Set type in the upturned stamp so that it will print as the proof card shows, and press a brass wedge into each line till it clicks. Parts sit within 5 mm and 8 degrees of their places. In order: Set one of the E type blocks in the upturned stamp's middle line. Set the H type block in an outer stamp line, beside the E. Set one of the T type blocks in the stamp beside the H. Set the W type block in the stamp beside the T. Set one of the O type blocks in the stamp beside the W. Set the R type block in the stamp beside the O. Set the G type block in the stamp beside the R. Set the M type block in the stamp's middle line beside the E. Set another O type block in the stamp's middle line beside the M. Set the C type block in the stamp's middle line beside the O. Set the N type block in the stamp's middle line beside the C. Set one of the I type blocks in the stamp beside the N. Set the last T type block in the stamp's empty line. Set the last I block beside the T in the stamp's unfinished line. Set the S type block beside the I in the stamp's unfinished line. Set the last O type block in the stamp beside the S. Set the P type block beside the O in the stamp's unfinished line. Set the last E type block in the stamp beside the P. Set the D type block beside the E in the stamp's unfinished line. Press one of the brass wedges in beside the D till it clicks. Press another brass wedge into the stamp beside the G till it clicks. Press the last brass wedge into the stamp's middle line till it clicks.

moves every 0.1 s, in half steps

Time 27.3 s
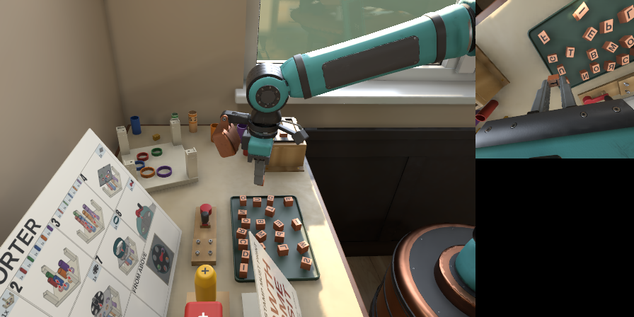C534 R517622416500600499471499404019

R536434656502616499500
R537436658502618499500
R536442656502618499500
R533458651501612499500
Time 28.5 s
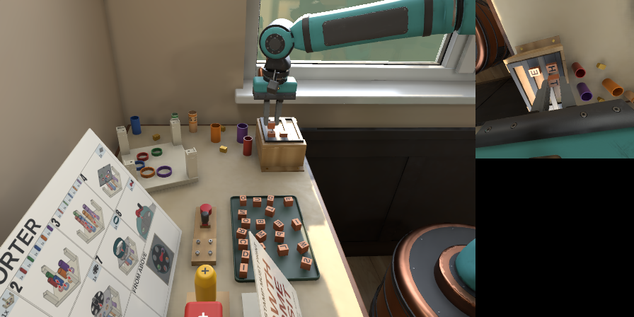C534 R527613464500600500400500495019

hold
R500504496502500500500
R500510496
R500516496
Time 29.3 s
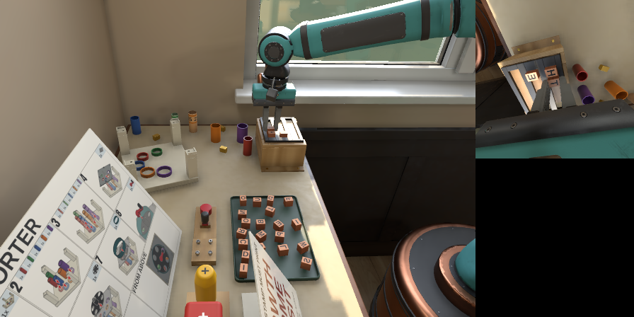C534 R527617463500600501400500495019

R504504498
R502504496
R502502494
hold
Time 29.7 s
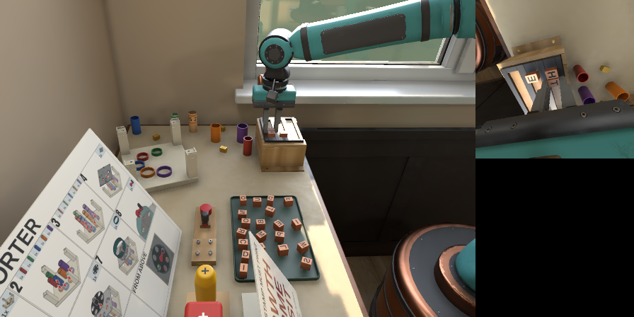C534 R527618463500600501400500495019

R502500496500500500510
R502500498500500500505
hold
hold
R502492498
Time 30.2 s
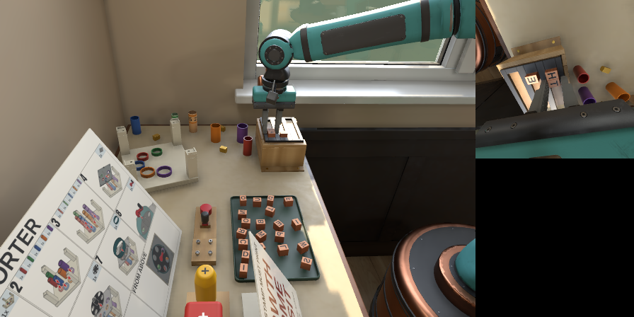C534 R527619463500600501400500495024

R502474498
R503452490500498500500
R512440455500490500500
R523440411500480500503
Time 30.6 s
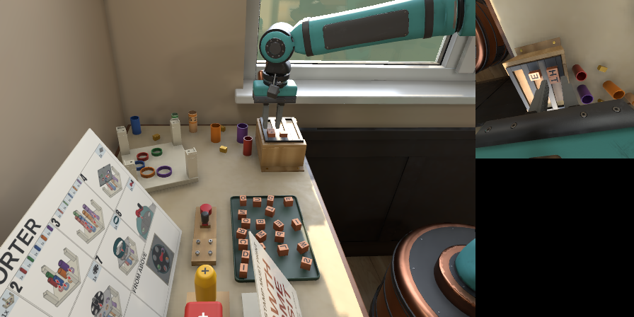C534 R527613461500600501400500494024

R534448374500472500500
R538452355500468500500
R539454350498466500500
R541454347498466500500
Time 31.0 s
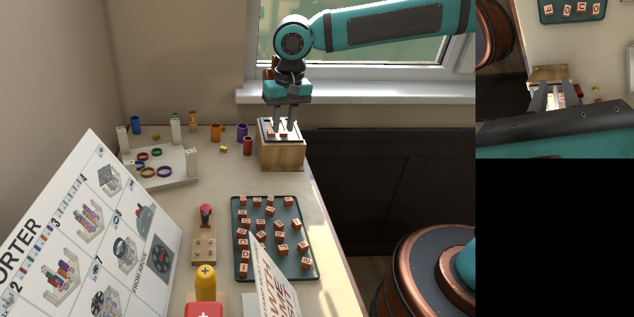C534 R533605440500600502403500477027

R540456347498466500500
R540456349498466499500
R537458360498468499500
R534464376497472501500
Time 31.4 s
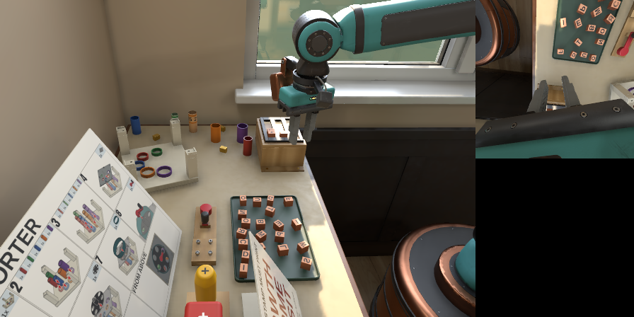C534 R539598415500600501409501459027

R527470400497478501500
R521478428497482501500
R512488457
hold
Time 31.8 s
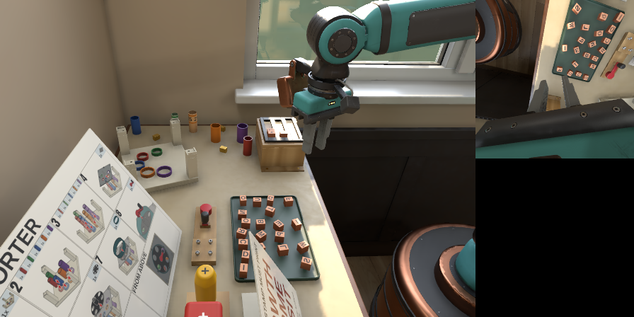C534 R542594401499600501414500449027

hold
R503496499498500499500
hold
hold
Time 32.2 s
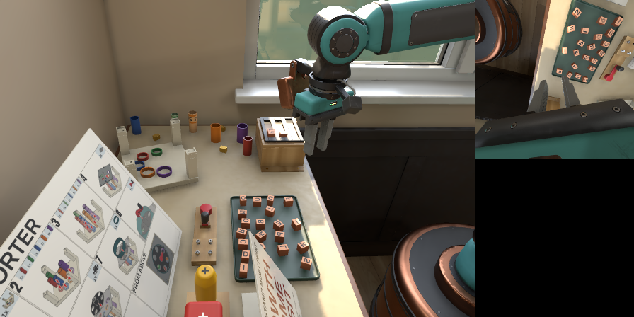C534 R543594401500600500414500448027

hold
R499518483
R495542466
R488576442500502500500
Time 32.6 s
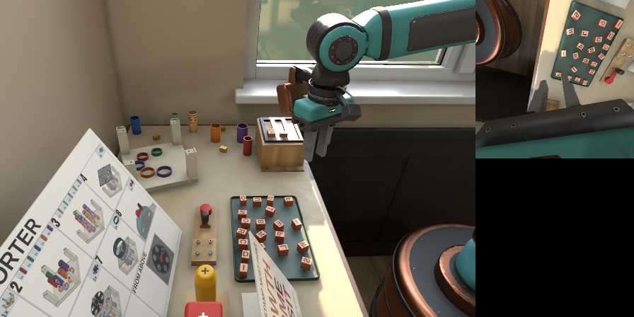C534 R542598397500600500414500448027

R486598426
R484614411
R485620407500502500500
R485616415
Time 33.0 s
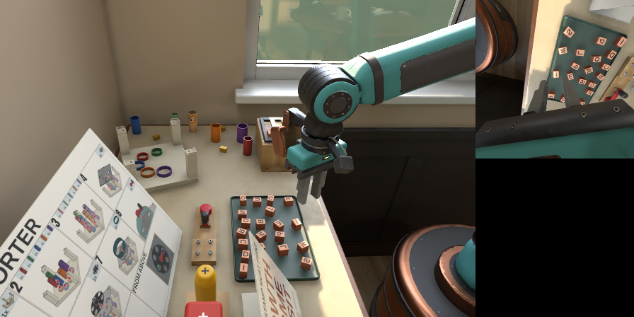C534 R539617383500600500414501449027

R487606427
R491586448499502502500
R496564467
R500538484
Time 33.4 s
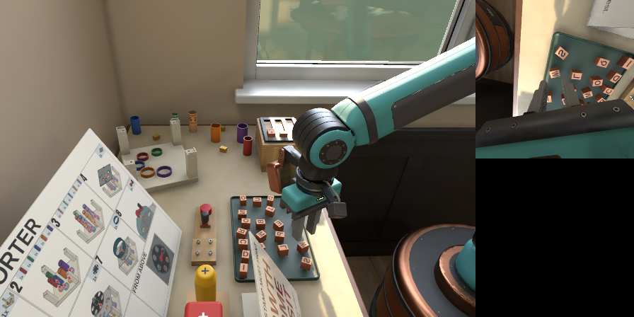C534 R537631375500600500413500450027

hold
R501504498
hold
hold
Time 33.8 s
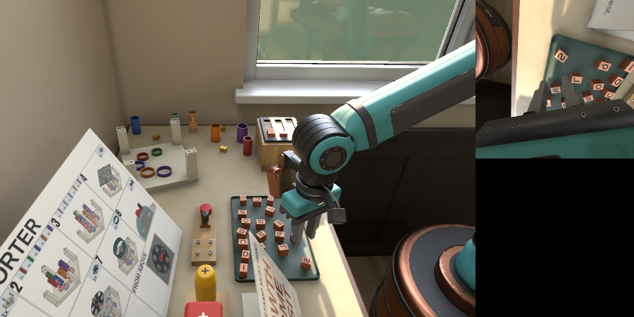C534 R537633374500600500413500450027

hold
R500494504500520500500
R499490506500542500500
R497488510500572500500
R495490511500594500495
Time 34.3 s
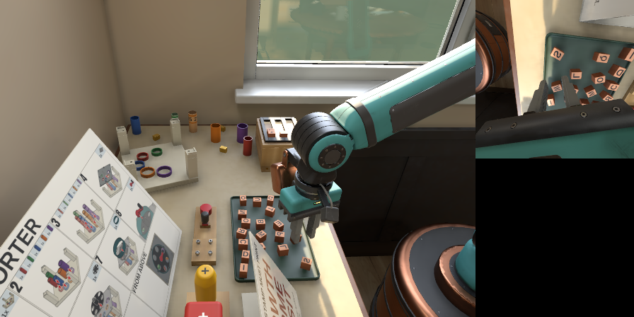C534 R537632375500600500405500468027

R494492513500610500500
R493496515500618500500
R494496516500622500500
R494498515500622500500
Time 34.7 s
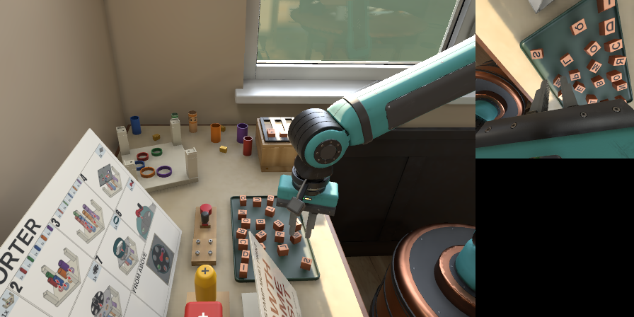C534 R536631377500600500403500523022

R494500515500614500500
R495502512500600500500
R496504511500580500500
R496506507500558500500
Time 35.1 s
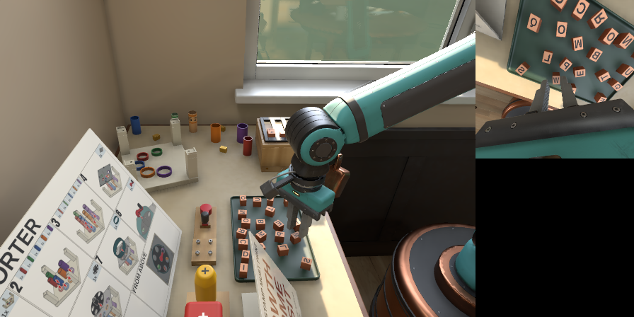C534 R535632379500600500440500580022

R499504504500534500500
R501502503500516500500
hold
hold
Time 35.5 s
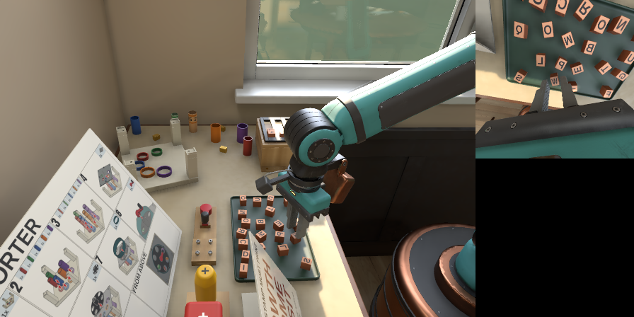C534 R534633380500600500453500588022

hold
R503506499
R503514499500498500500
R503520499
R502522501
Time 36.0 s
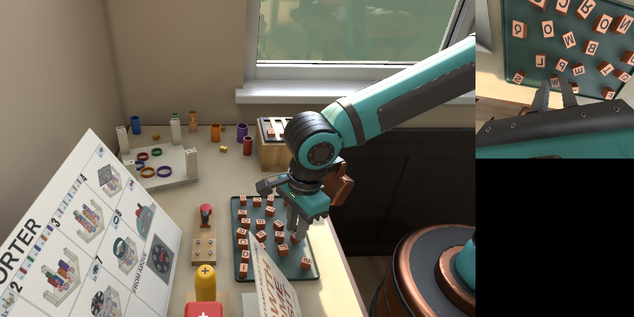C534 R534635380500600500452500588022

R502518501
R502514501
R500508500
R500504500500500500478
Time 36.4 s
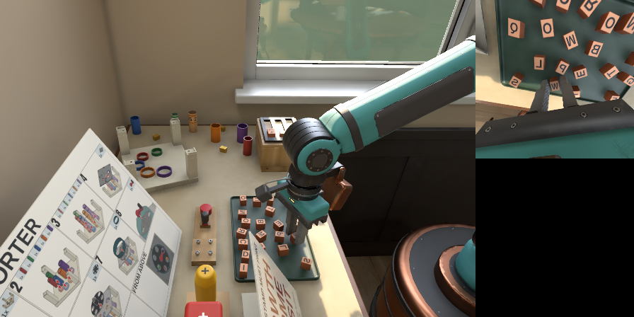C534 R534638380500600500452500588022

hold
hold
hold
R503494499
R503472499
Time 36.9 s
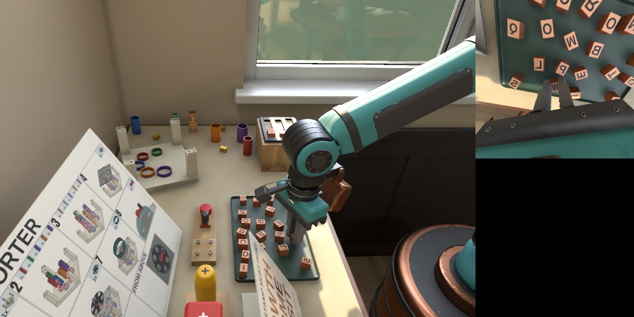C534 R534638380500600500452500588014

R502448505
R499432536500506500500
R495430575500510500500
R490438615500516500500
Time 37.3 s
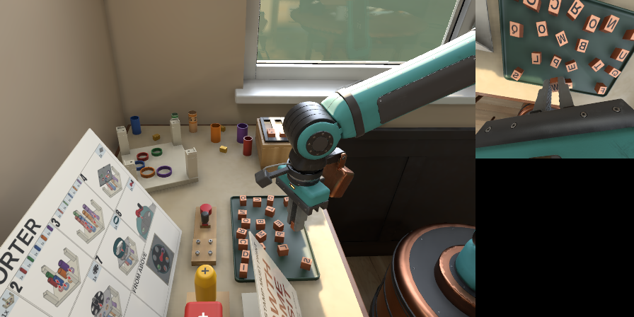C534 R534629384500600500454500589014

R490444641500520500500
R486450656502524501500
R486452661502524501500
R485454661502524501500
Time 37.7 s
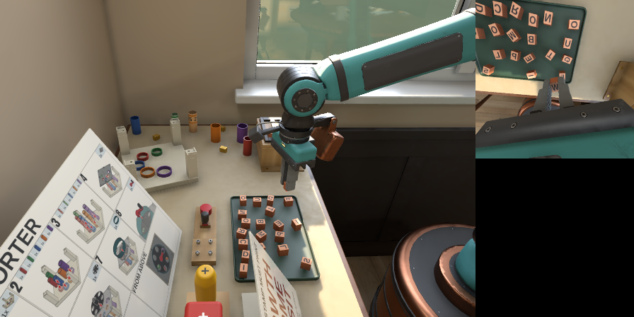C534 R532620408500600499465501594014

R486454662502524501500
R485454662502524501500
R487454663502524501500
R486460664502524501500
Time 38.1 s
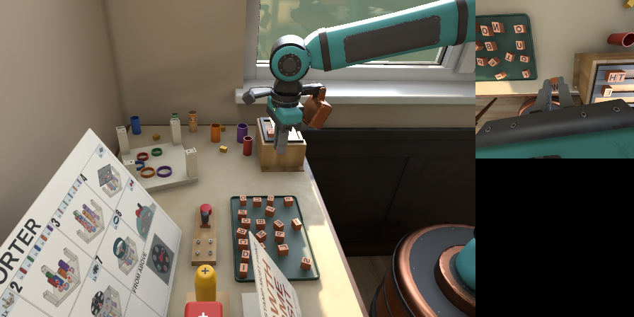C534 R529614431500600499476501597014

R486468661502524500500
R487482652502522500500
R489496636502520500500
R493510604502514500500
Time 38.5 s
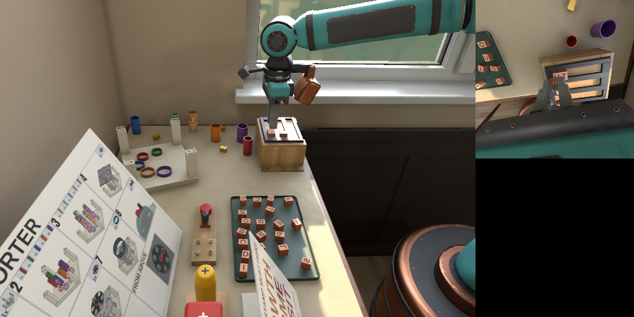C534 R527609460500600499490501600014

R495520572502510500500
R497518538
hold
R502502504
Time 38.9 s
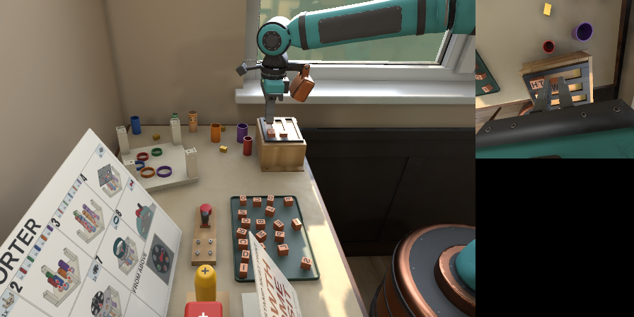C534 R526612469500600500495500600014

hold
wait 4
R500496496
hold
hold
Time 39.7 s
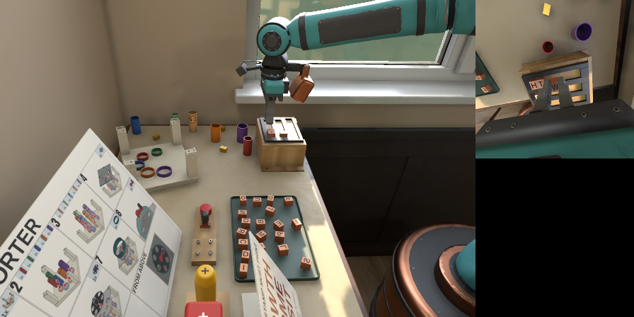C534 R526613469500600500495500600014

R502498498
hold
hold
R502504498500500502500
R502510498500502504500
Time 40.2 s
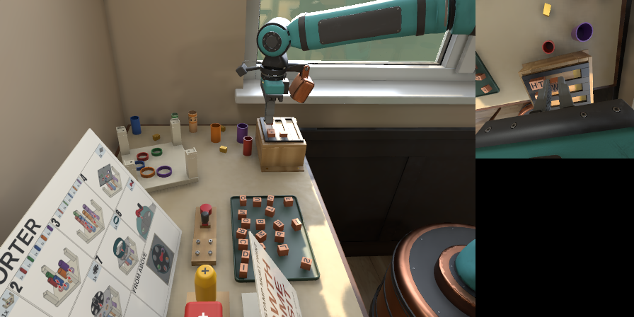C534 R526613469499600500495500600014

R502518498
R502520498
R502518498
R502512498
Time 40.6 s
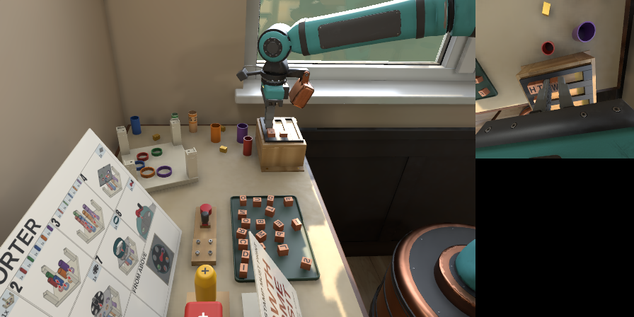C534 R526617469498600500496500600014

R504508498
R504504498
R504504498
R502504498
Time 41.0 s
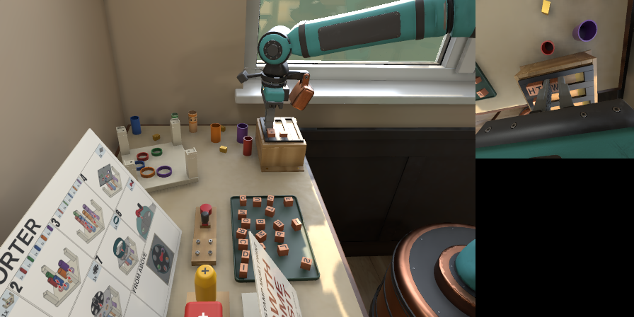C534 R526618469498600500496500600014

hold
R500500498500500500510
R500498498500500500504
hold
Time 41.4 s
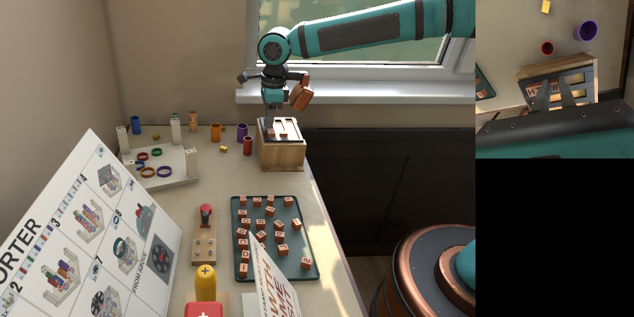C534 R526618469498600500496500600018

R502498498
R502494498
R504474498
R502454490500494500500
R498444450498472500500
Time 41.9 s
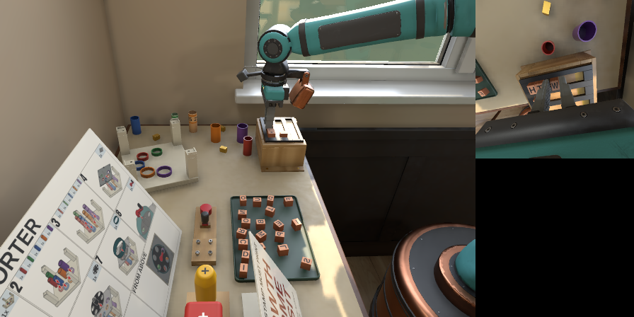C534 R526616469498600500495500600018

R491452399494444498506
R484478356492420497500
R482504334490408498500
R481524327487404500500
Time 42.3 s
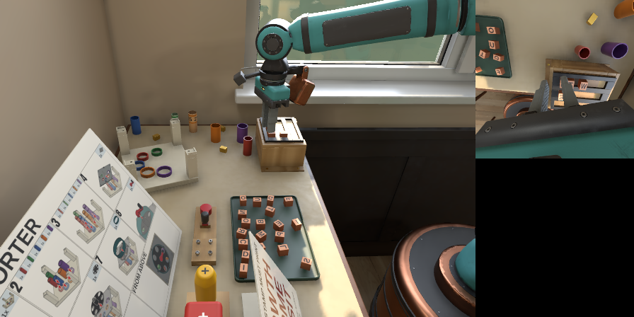C534 R524611449500600496459504591024

R482534327486404502500
R482536327485404502500
R483538325483404504500
R483538328484404506500
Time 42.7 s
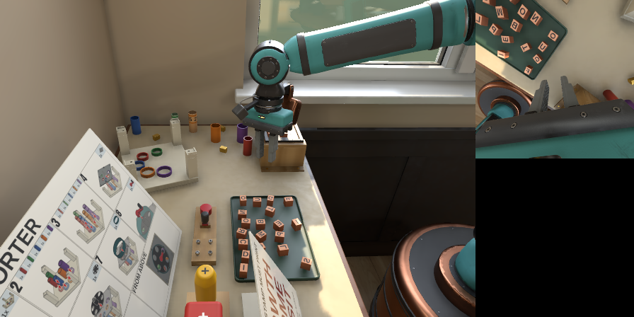C534 R520617421504599489417509555024

R483540326482404509500
R483540326483404510500
R483540329480406511500
R485538340482412511500
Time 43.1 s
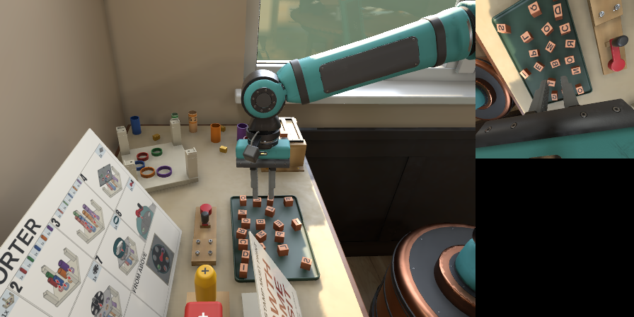C534 R517624393507598483400507503024

R486538358482422511500
R491538391487442509500
R496538425491462506500
R500528460
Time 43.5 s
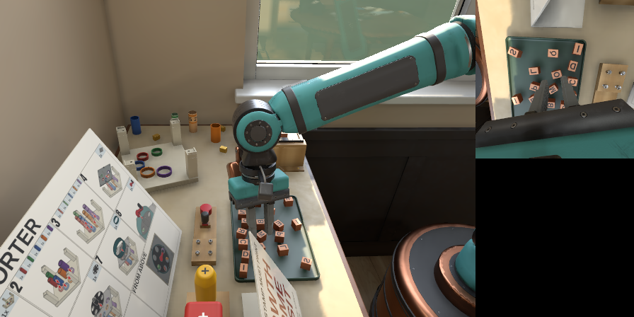C534 R515630373509597479406502466024

hold
R501502496497498501500
hold
hold
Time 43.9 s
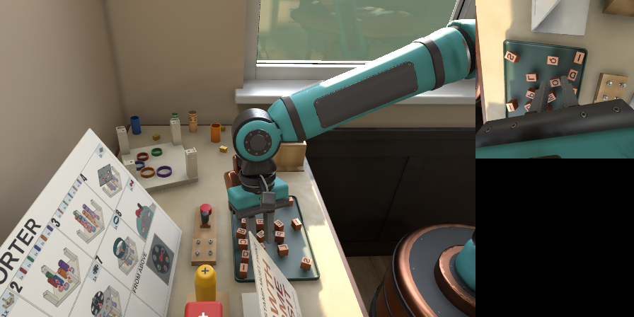C534 R515632371509597478407500462024

hold
R503504499
R503512499
R503520497
R503522497
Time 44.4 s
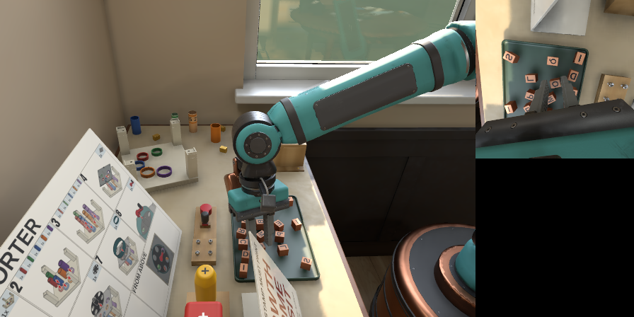C534 R515634371509597478407500463024

R504518495
R503512497
R503508497
R503504499500500500476
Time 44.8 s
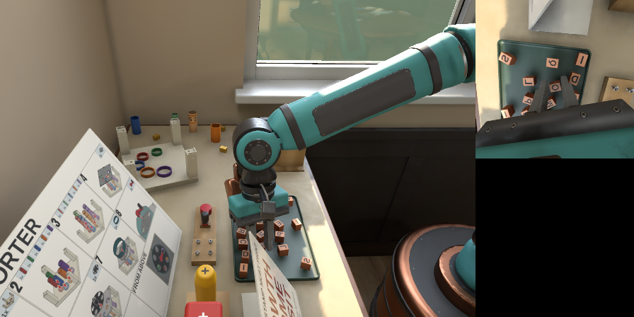C534 R515637370509597478407500463024

hold
hold
hold
R501494503
R500474506
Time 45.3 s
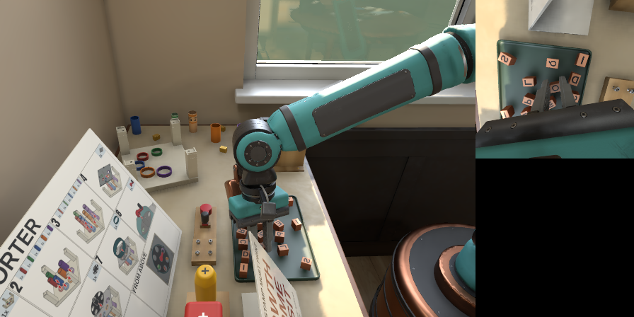C534 R515637370509597478407500463019

R498450514499496502500
R499432534502482505500
R504428558503462510500
R510438592506434516500
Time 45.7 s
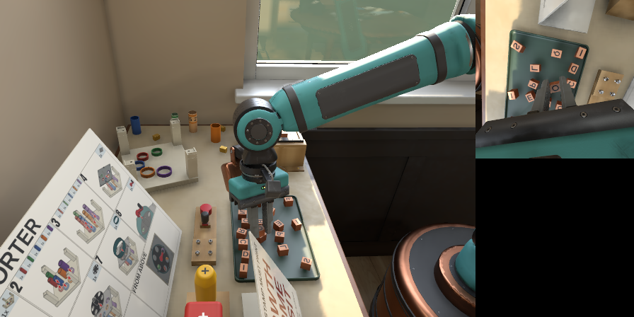C534 R515627376509597480413498451019

R515450620508410520500
R518460639510394521500
R518464649510386519500
R520466652512382516500
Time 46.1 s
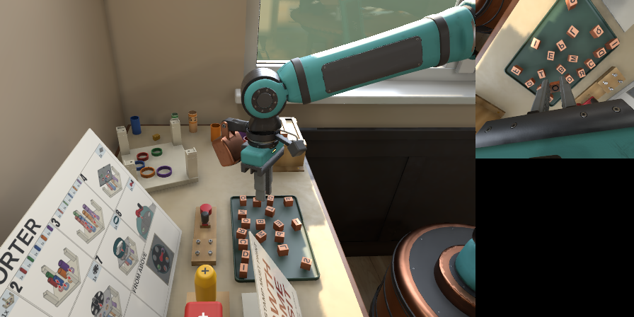C534 R517621395507599488448493415019

R519466652514380512500
R519466654515380511500
R519464653516380507500
R518466654516380504500
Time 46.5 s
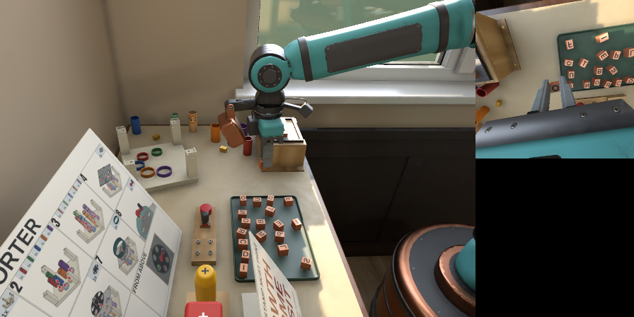C534 R521616423504600500523499403019

R520464653518380501500
R519464654518380495500
R520464654520382492500
R518468653519382489500
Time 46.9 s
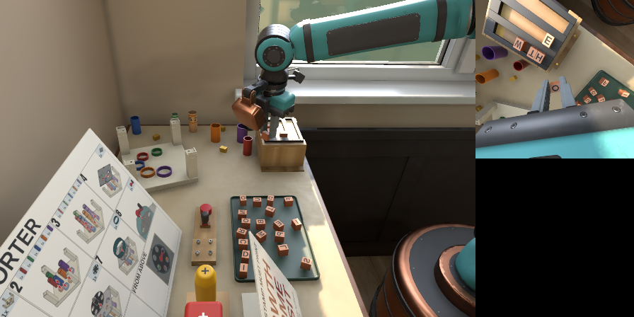C534 R523610449502599512579506439019

R518474648519386488500
R517484634517396486500
R514498616518412486500
R511516582514438488500
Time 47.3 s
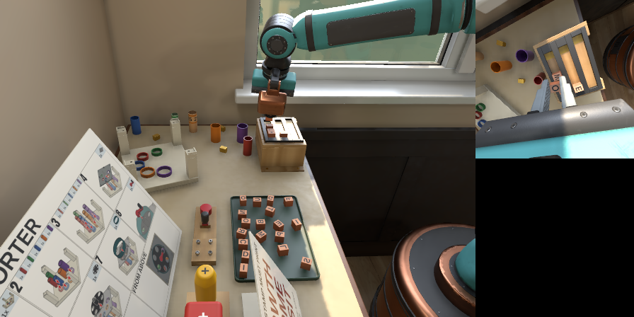C534 R526608468499598520599503488019

R506530552509462493500
R503526524
hold
hold
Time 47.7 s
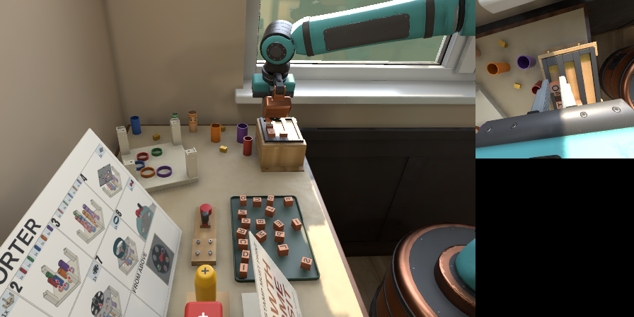C534 R526612475499597524600500504019

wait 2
R502504498
R502512498500498500500
R502518498
R500520498
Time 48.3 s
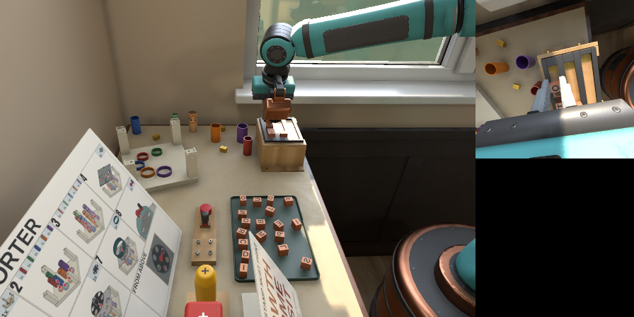C534 R526614475499597524600500505019

R502516498
R502512498
R504508498
R504506498
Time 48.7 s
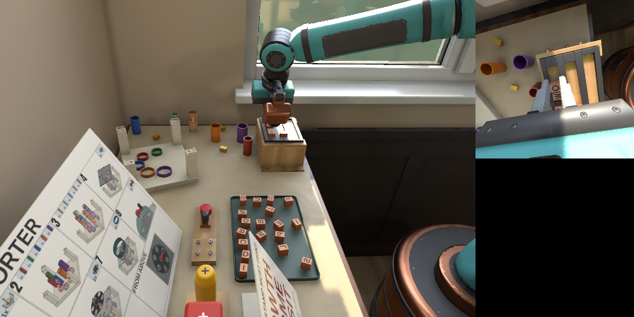C534 R526617475499597524600500505019

R504504494
R503502488
R503500484
R501500482
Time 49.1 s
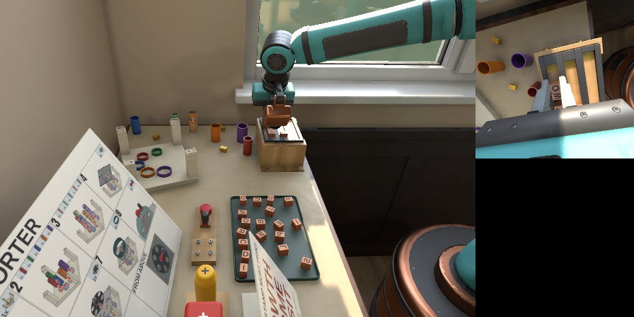C534 R527618474499597524600500505019

R501498482
R501498482
hold
R502500492500500500510
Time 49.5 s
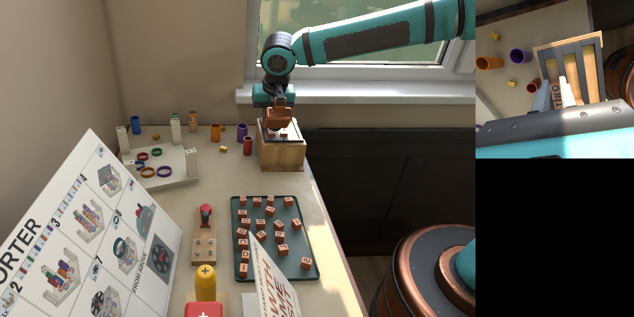C534 R527618471499597524600500505019

R502500496500500500505
R502498498
hold
R502492498
